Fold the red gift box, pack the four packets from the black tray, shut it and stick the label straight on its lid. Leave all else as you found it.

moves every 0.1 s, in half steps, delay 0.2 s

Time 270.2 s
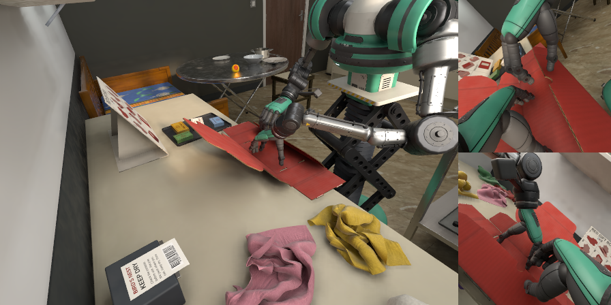C532 R532610451475594476433465435034t515523624i521573625m504573625r488573622l473575609e581586561 L526621430498600501557502418096t515511622i521396625m504392625r487393622l472396602e617582382

R494464512518480487500i500499500m500499500r500498500
R494452529523468482500t500505500i500496500m500495500r500494500l500496500 Lm502501501
R498456548522462484500t499498500i500496500 Lm501501502
R497470568514458489500i500496500m500495500r500494500l500495500
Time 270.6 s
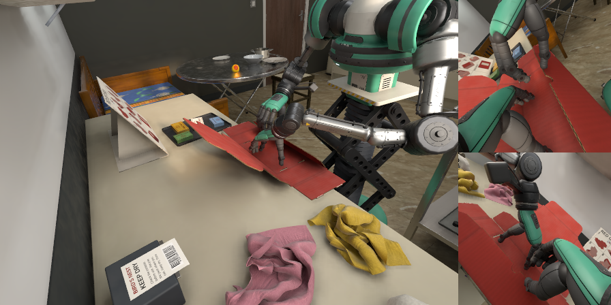C532 R531605452484597482437476426030t516527624i521572625m504572625r488572622l473575609e574584560 L526621430498600501557502418096t515511622i521396625m504392625r487393622l472396602e617582382

R497484584507456495500i500496500m500495500r500494500l500495500 Lm501502502
R495494594504454497500i500496500m500495500r500494500l500495500
R494498596501454498500t500498500i500495500m500495500r500494500l500495500
R494498596499454497500i500495500m500495500r500494500l500494500
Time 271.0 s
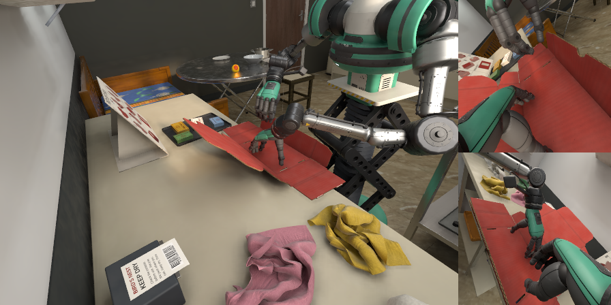C532 R531599467494599487461486409026t515525624i521566625m504565625r488564622l472568609e565570573 L526621430498600501557502418096t516511622i521396625m504393625r487393622l472396602e617582382

R495498594499456497500i500495500m500495500r500494500l500494500
R505502583493456496500i500495500m500495500r500494500l500494500
R516506569487456495500i500495500m500495500r500494500l500494500
R529508553480458492500i500495500m500495500l500494500 Lm501503501
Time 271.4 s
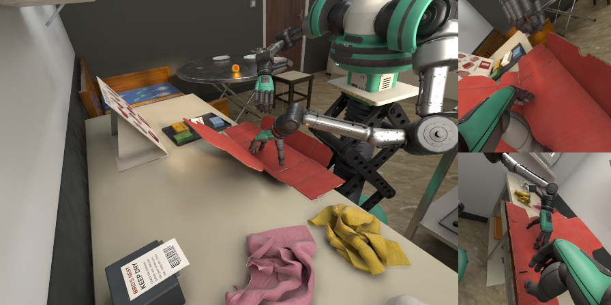C532 R531598484498599486488485402022t515523624i521561625m504559625r488557622l472562609e568549590 L526621430498600501557502418096t516511622i521396625m504393625r487393622l472396602e617582382

R534512542475460492500i500495500m500495500l500495500 Lt500496501
R537514537473462491500i500495500m500496500 Lm501503502
R540514536473462491500t500506500i500497499m500499499
R541512534473462491500t500503501i500499500m500499500
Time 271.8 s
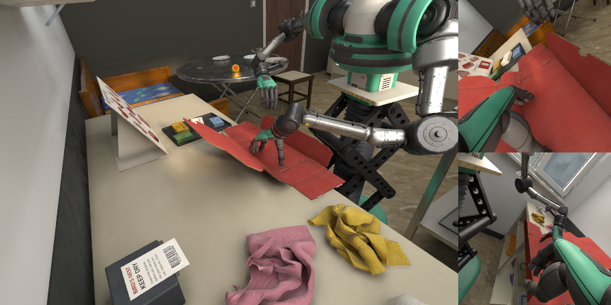C532 R538600496508595471520470407015t515523624i521554626m504552625r488551622l472554610e573538596 L526621431498600501557502418096t515511622i521396625m504393625r487393622l472396602e617582382

R539512533473462491500t500507500i500498500m500499500
R528510524481472493500t500508500 Lm501503502
R512506511491488495500t500508500
R501504503t500506500
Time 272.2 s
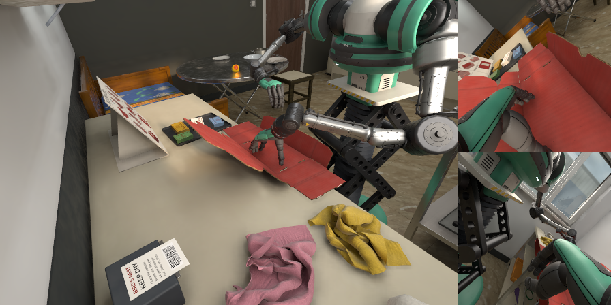C532 R547601502522587457540452422007t515529624i521551626m504551625r488551622l472553610e574539596 L526621431498600501557502418096t515511622i521396625m504393625r487393622l472396602e617582382

Rt500506500
Rt500506500
Rt500506500
Rt500504499i500498499m500499500 Lm501504502
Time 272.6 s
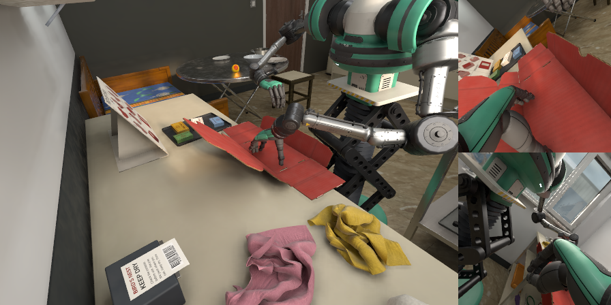C532 R548602503524586456542450424000t515537624i521550625m504550625r488551622l472553610e575541596 L526621431498600501557502418096t515511623i521396625m504393625r487393622l472396602e617582382

R496502500t502516494i499491497m500496498
Rt502515494i499492497
Rt501505499i500496499m500499500
Rt501502499i500497499m500501500
